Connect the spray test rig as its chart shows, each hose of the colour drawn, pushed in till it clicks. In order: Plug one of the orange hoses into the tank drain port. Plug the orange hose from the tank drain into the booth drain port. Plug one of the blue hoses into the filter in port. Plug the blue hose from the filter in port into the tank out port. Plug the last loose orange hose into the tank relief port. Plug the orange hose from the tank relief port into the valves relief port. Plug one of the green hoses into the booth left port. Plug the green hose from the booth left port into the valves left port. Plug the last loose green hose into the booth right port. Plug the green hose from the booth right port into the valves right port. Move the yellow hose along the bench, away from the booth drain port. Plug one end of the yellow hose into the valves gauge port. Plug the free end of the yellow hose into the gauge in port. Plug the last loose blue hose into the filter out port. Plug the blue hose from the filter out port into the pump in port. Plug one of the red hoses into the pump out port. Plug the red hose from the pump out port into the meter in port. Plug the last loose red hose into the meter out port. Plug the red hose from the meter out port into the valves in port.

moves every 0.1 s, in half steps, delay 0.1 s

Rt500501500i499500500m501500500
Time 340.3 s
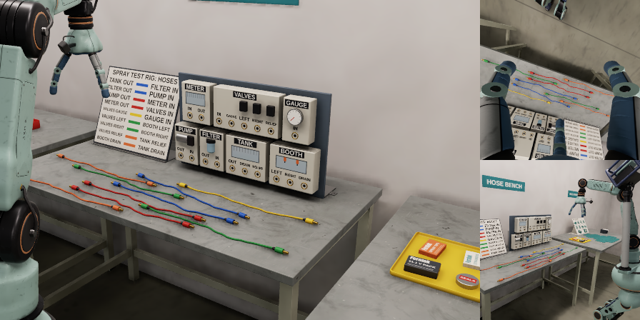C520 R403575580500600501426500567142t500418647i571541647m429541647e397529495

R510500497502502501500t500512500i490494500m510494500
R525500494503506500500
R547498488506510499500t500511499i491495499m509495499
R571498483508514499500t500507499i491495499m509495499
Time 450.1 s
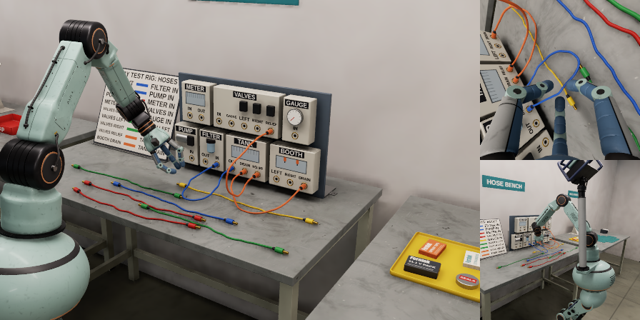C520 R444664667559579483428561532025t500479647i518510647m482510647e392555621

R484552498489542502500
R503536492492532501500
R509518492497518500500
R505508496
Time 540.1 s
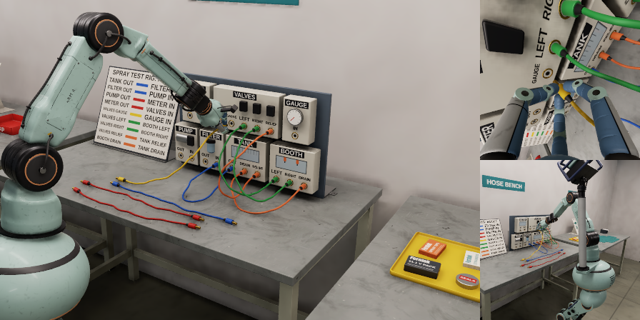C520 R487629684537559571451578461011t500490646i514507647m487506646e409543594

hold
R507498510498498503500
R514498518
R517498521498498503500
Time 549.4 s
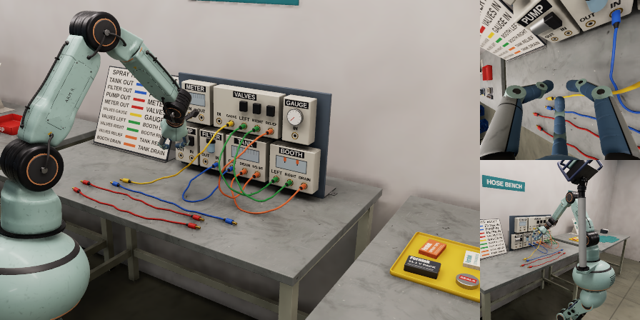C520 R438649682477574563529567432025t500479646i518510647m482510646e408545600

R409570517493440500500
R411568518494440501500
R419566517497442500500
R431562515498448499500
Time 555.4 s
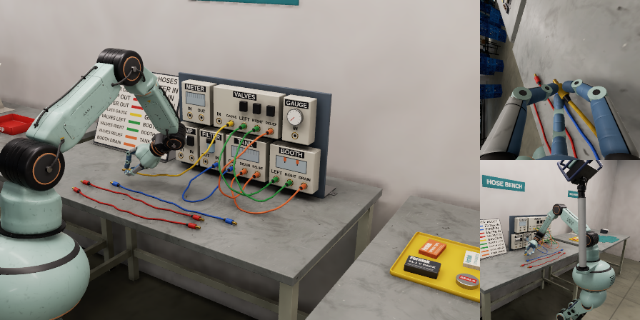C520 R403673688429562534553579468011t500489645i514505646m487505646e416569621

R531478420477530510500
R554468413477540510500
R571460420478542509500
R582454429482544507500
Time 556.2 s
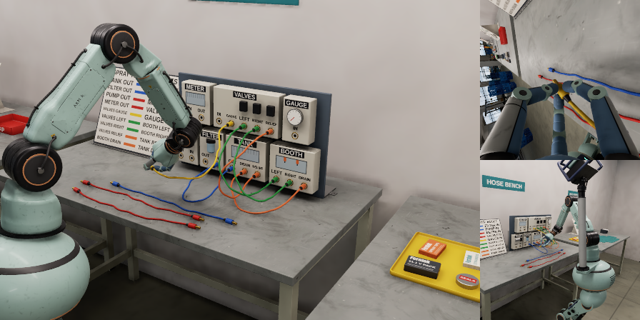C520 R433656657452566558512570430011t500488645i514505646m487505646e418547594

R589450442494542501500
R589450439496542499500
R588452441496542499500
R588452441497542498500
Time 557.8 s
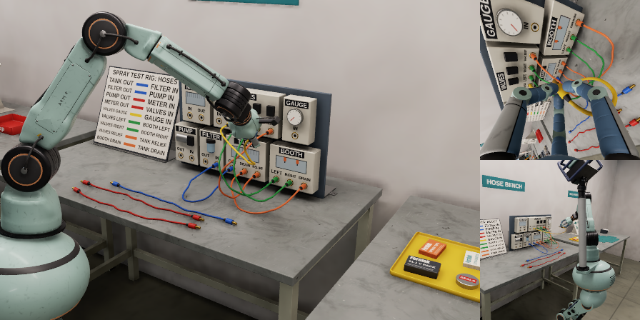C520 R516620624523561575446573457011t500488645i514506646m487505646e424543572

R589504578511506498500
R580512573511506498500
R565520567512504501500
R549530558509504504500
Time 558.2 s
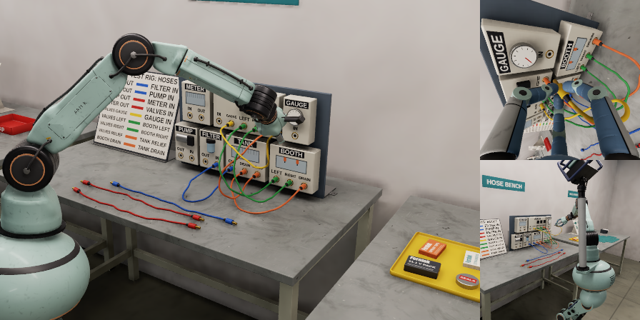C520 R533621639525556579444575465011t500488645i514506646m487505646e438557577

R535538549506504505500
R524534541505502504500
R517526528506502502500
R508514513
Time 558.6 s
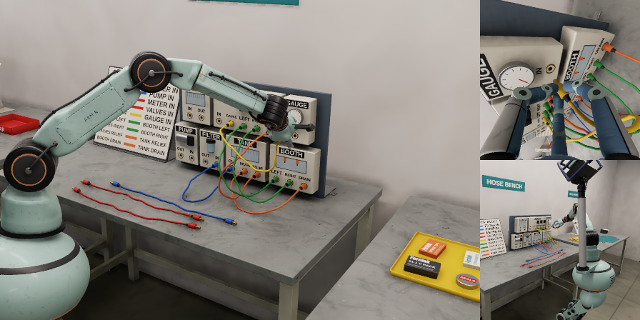C520 R540628648525553581441574469011t500488645i514506646m487505646e445566580

hold
R499500502
hold
R500500503
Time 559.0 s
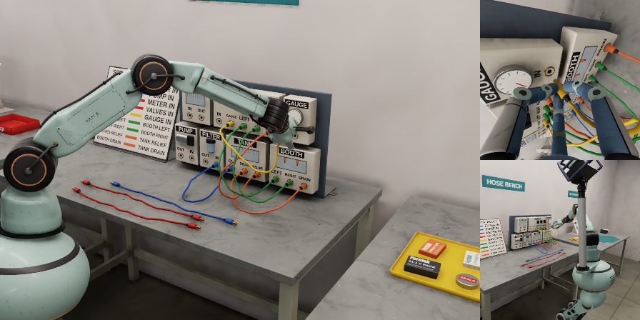C520 R540629648525553581441575470011t500488645i514506646m487505646e445567581

R506502509501502498500
R514502518504502498500
R517502523
R517504521
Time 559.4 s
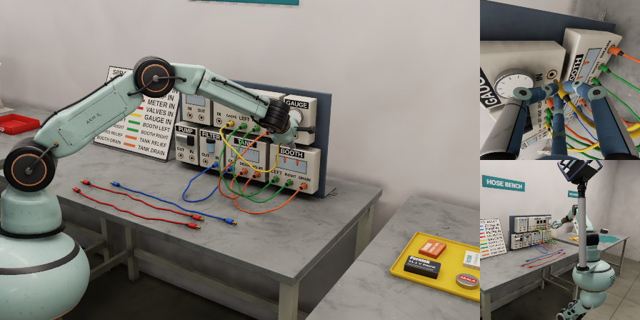C520 R542629652526551582441576471011t500488645i514506646m487504646e446570582

R509504517
R504504518
R505498516496500502500
R508494513491502506500
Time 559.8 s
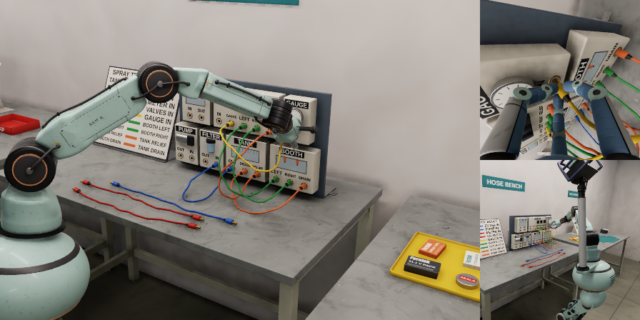C520 R544629655526552581441575471011t500488645i514507646m487504646e448573584

R504498511497508500500
R500504510509514492500
R501508506516506489500
R506506502514492491500
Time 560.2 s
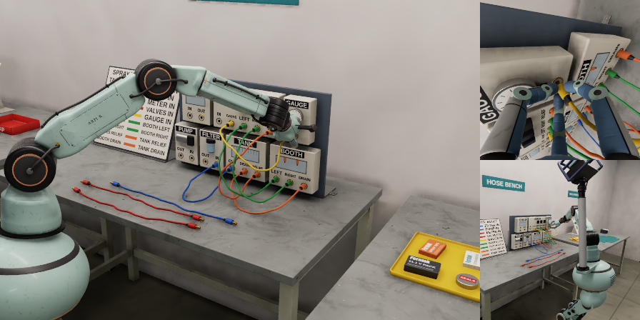C520 R544629656532548582442578477011t500489645i515508646m488504645e446571584

R508504503504482498500
R508500503494482505500
R504498505492496504500
R501500506496510502500
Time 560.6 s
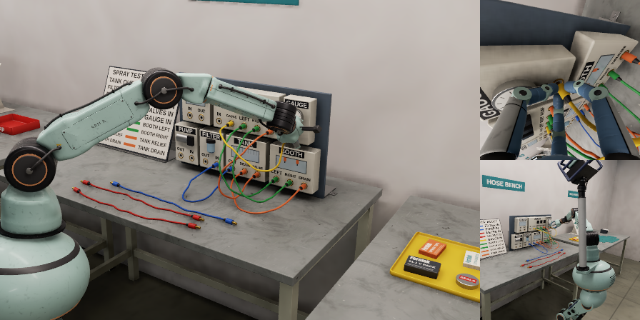C520 R545629656524550584443577470011t500489645i514508647m488504645e450576583

R498500506500510500500
R499502504500504500500
hold
hold
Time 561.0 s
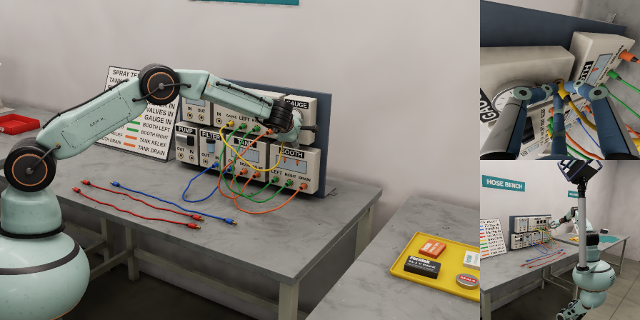C520 R545629657527550582442577473011t500489645i514508647m488503645e448574584

Rt500500501i493498497m506500498
Rt500500501i499500500m501500500
R500502500t500499500i501500500m499500500
R496502495499500502500
R494502488496500502500m500501500
R493502482496498502500
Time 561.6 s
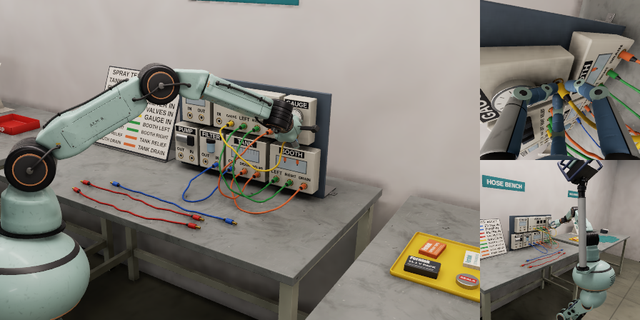C520 R545629656527551582441576472014t500488645i517508647m487503645e448572584

R494502485i498500500m501501500
R496502492
Ri498500500
hold
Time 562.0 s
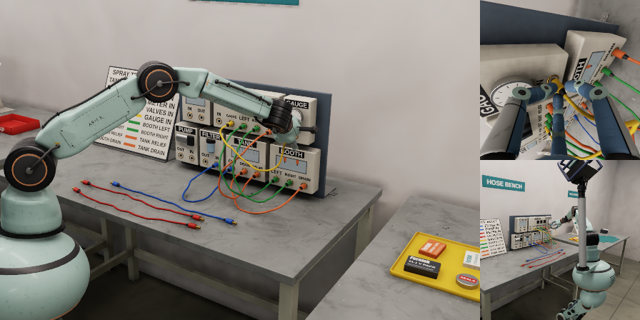C520 R544630653526552582441575471013t500487645i515508647m487504645e447572583

Rt500501499
Rt500498501i495497500m504501501
hold
Ri495497500m502502501
Rt500501500i497498498m503501499
Rt500505498i492496495m507498496
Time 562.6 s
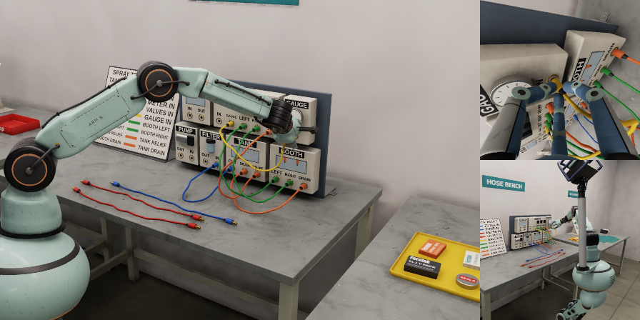C520 R543630653526552582441575471011t500485646i512507648m488505647e447572583

Ri493496495
hold
hold
R502498501
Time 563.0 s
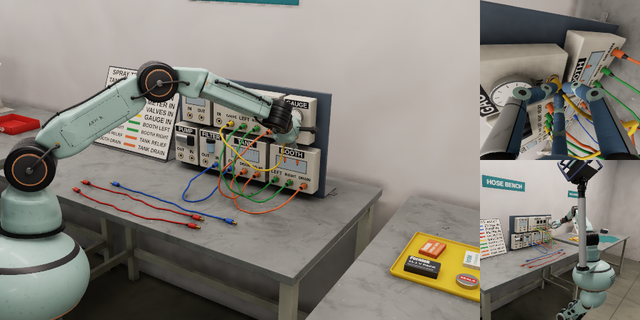C520 R544630653526552582441575471009t500487646i511506646m489504646e447572583

R502496504
R506494509
R510496513
R514498518500500500500t500501499i493495496
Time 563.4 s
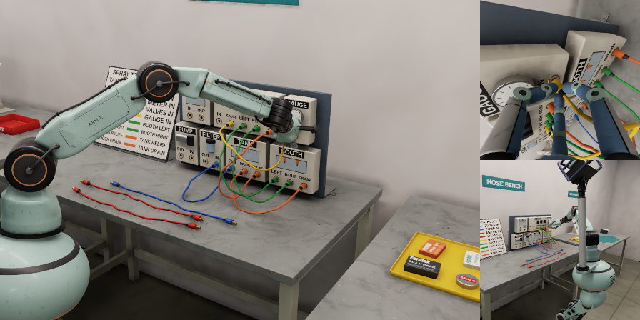C520 R544629654526552581441575470009t500489645i511508646m489506646e448573583

R513500522t500501499
R512500524
R511498521
hold
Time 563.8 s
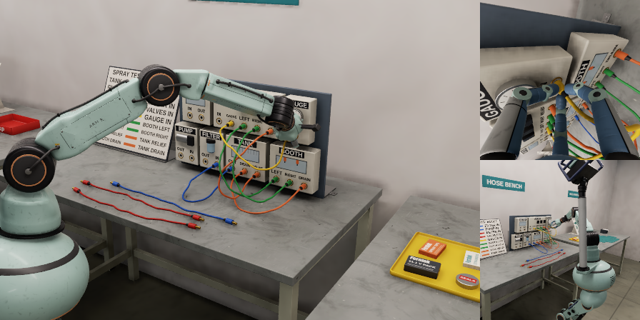C520 R545628655525553581441575470011t500490644i511511646m489509646e449575584

R508504513
R503506510
R497506498
R493504492
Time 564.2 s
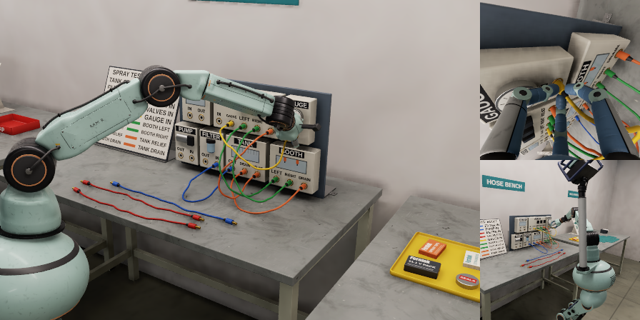C520 R545629655525553581441575470009t500490644i511510646m489507646e448574583

R495500494
Ri494497497m506499498
Rt500503499i493497497
Ri491497496m507499497
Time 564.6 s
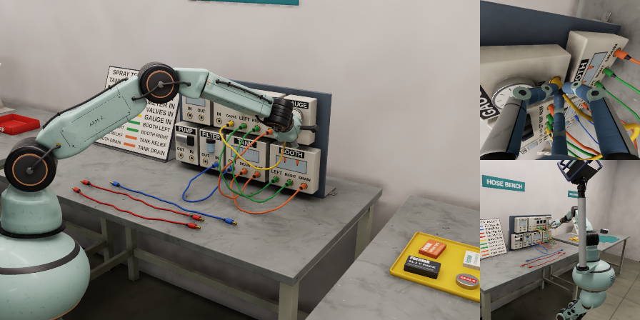C520 R544629654526552581441575470007t500489644i511506646m490504646e448572583

Rt500502499i495498498m504499498
Rt500499500i500500499m501500500
Rt500497500i502501500m498501500
Rt500495500i504502500m496502500
Rt500495500i504503500m496503499
Ri504503500m495503500
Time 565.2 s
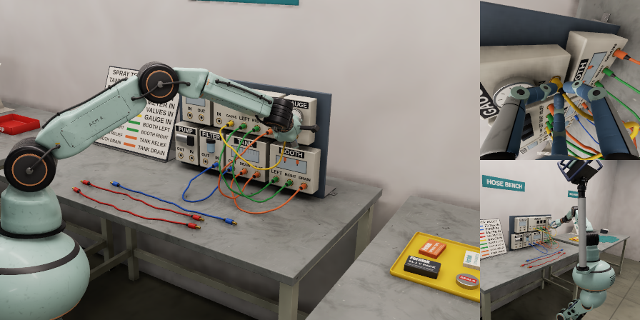C520 R544629654526552581441575470014t500485644i514508646m487506645e448572583

Rt500497501i503502500m496503500
Rt500497501m497503501
Rt500497502i502501501
Rm499502501
R500494497t500498501
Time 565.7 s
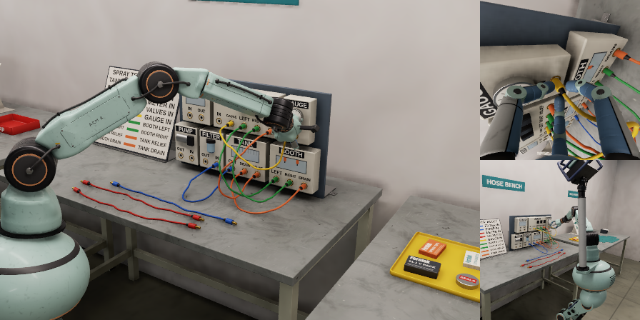C520 R544629654526552581441575470023t500481646i517510646m483509646e448572583

R494484491
R484470475498500499500
R469456454495500496500
R448454446491498496500
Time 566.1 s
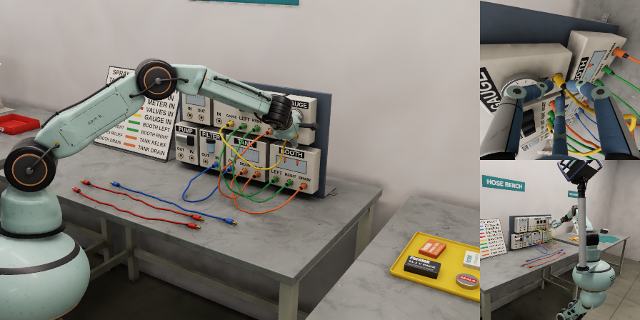C520 R542624650526553581442575470025t500479646i518510647m483510646e443565581

R424466452488494493500
R401484468485488494500
R388504492484484495500
R379518511485478496500
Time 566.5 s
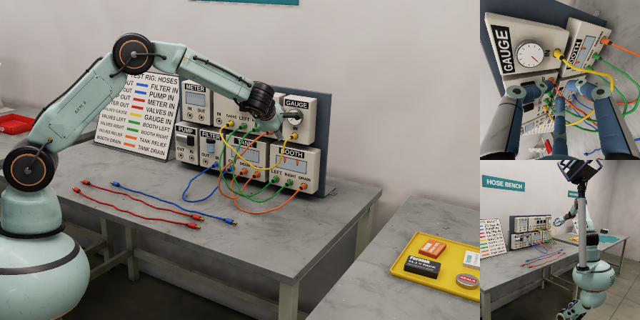C520 R524619641525558577447575460025t500479646i518510647m483510646e428548578

R378522518487474498500
R378522518488474496500
R377522517488472493500
R375522518488470493500
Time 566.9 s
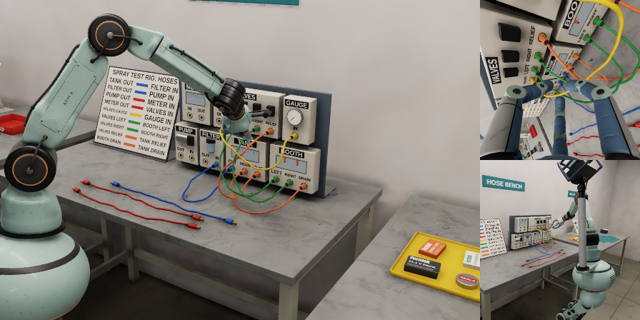C520 R497624645515564575459573446025t500479646i518510647m483510646e414539579

R375522518489470494500
R378524518490468493500
R378522518490466493500
R378524518492464494500
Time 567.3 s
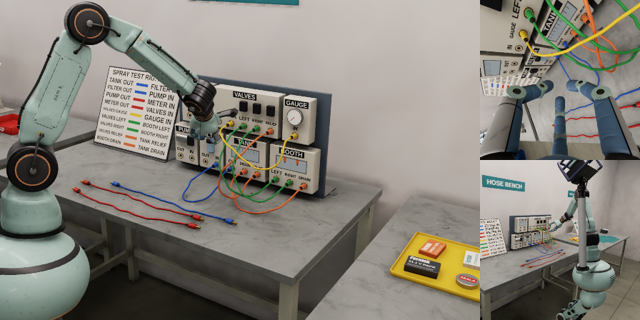C520 R470629649503569572477570433025t500479646i518510647m483510646e403534579

R377528520495460494500
R379536526495458494500
R386542531495456494500
R389552536495454494500
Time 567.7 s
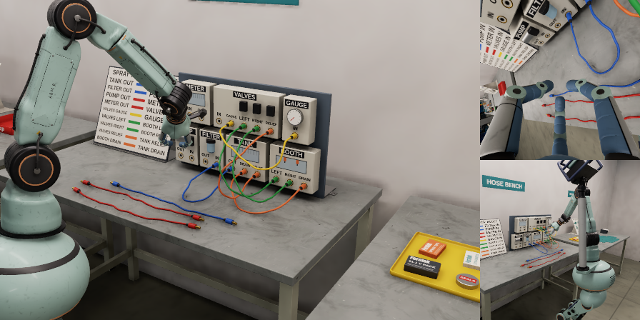C520 R444636653487573567501568427025t500479646i518510647m483510646e397532580

R396560541496452495500
R405566546496452495500
R411576551498452496500
R417580553498454496500
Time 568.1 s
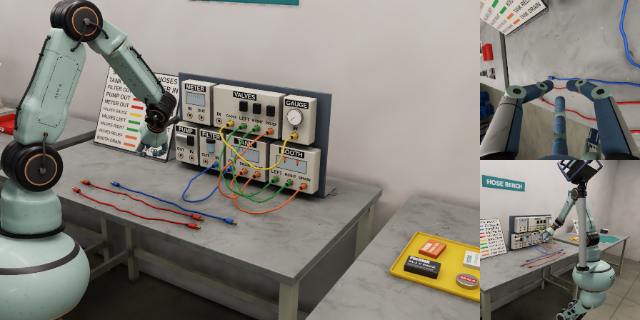C520 R422649662469576557530565430025t500479646i518510647m483510646e401537591

R420582555501454496500
R426580552502456497500
R435576546504462495500
R449564537504470495500
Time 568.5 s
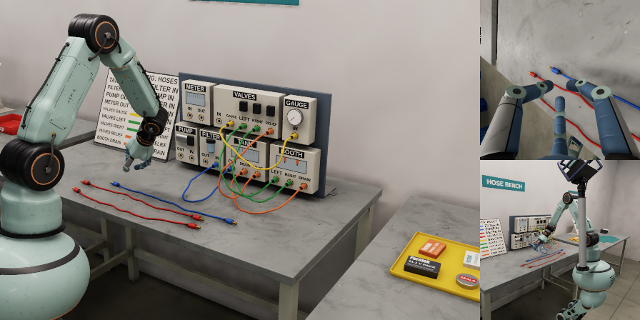C520 R405667673454577544553563444025t500479646i518510647m483510646e405549608

R466546525502478497500
R482528514501488498500
R494512505
R497502500
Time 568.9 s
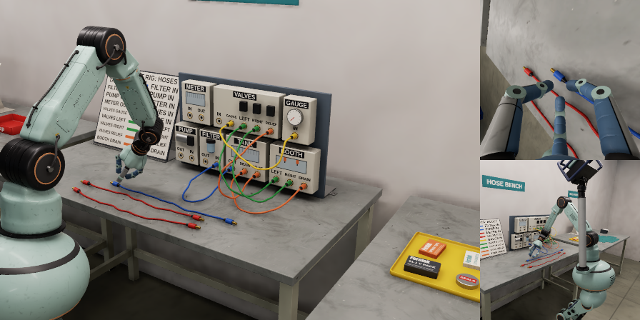C520 R399675678450578538562563453025t500479646i518510647m483510646e406554614

hold
hold
R494504505504500505500
R486510512509498512500
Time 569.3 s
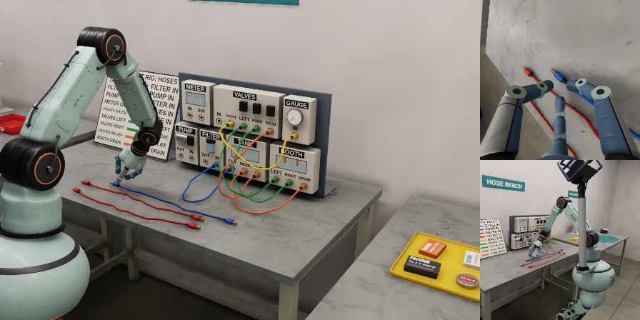C520 R398675678450578539562563453025t500479646i518510647m483510646e406555615

R479514517514498518500
R477516520516500522500
R478522519515500519500
R485528514510500513500
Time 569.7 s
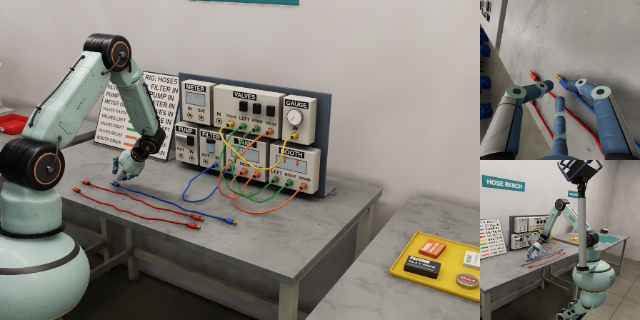C520 R393678682440566545553575460025t500479646i518510647m483510646e410562620

R494526505505500506500
R499522502
R500512500
hold
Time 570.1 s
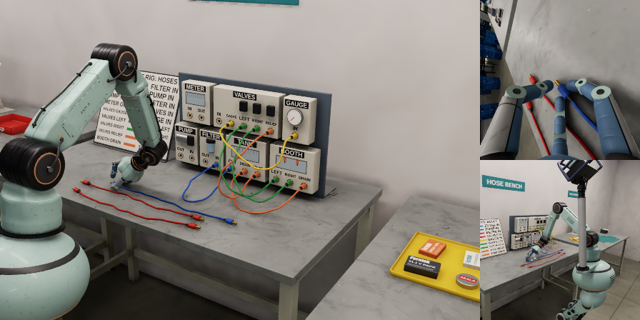C520 R392683684437562547549579463024t500479646i517509647m483510646e412567623

hold
R500504500i500502500m499501500
R500506500
hold
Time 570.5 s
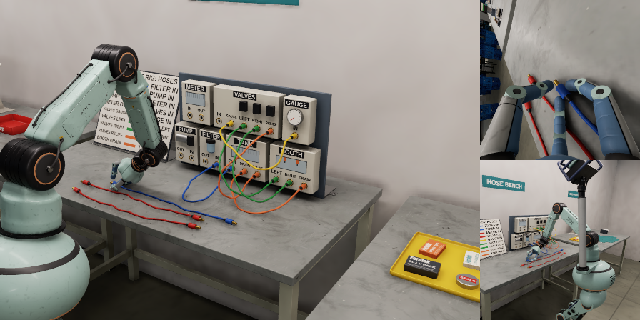C520 R392684684437562547550579463024t500479646i517508646m483509646e412567623

Ri501504500
Ri501504501m499503501
Ri501505501
Rt500509500i490497501m509496501
Ri485494495m514494495
hold
Ri490498495m511498495
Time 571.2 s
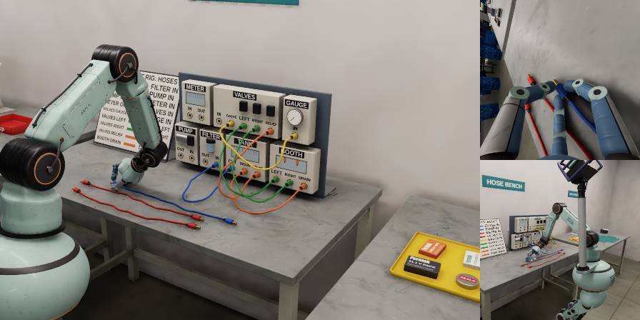C520 R392684684437562547550579463012t500487647i513505647m486505647e412568623

Rt500502500i491500496
Rt500503500i491501497
hold
hold
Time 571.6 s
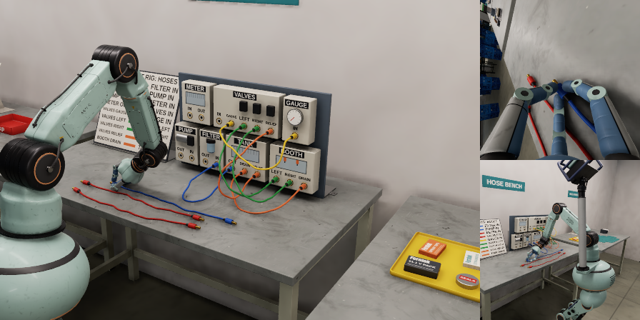C520 R392684684437562547549579463012t500488647i514506646m486506646e412567623

hold
hold
R500498500
R500494500
R500486500
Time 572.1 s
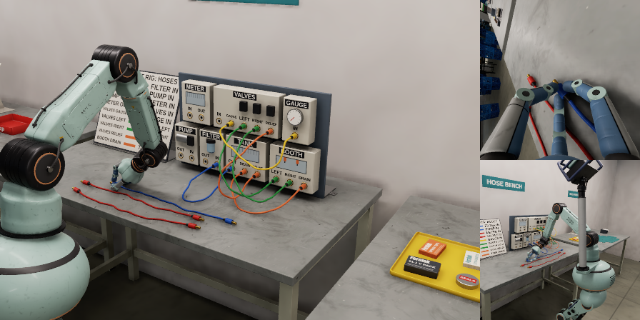C520 R392684684437562547549579463011t500489647i514506647m486506646e412567623

R502478501
R508466503
R514460505
R515464506
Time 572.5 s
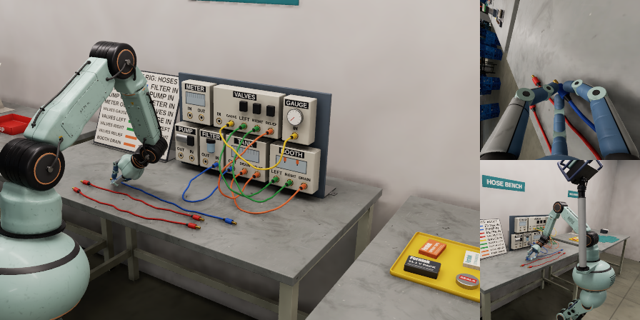C520 R393678684437562547550579463011t500489647i514506647m486506646e411562620

R512478504
R508488503
hold
hold
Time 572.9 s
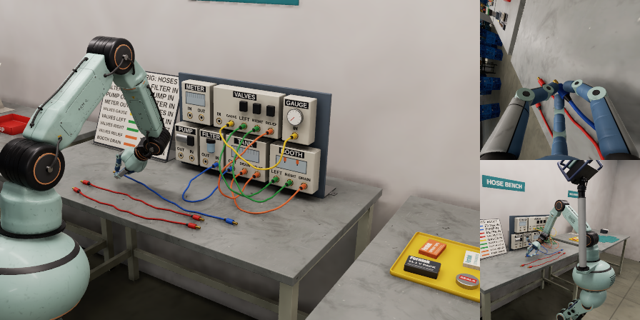C520 R395673685437562547550579463011t500489647i514506647m486506646e411561618

hold
R514498501499510502500
R532494501498524506500
R558488504496544509500t500499500
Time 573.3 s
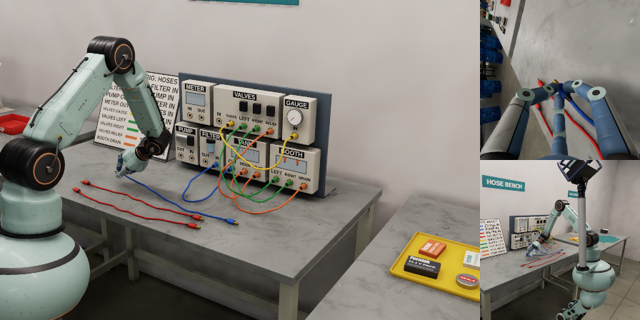C520 R398673685440561552544579458010t500490647i513506647m487506646e411560617

R582484507494562511500
R597486508493572512500
R604490509495574514500
R607490508496572515500
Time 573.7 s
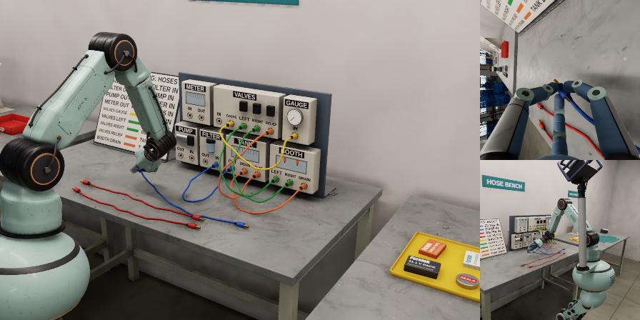C520 R419670687466559573510580441011t500488647i513506647m487506646e414557611

R607490508498572516500
R607492508499570514500
R606496510501568516500
R602500515502566517500
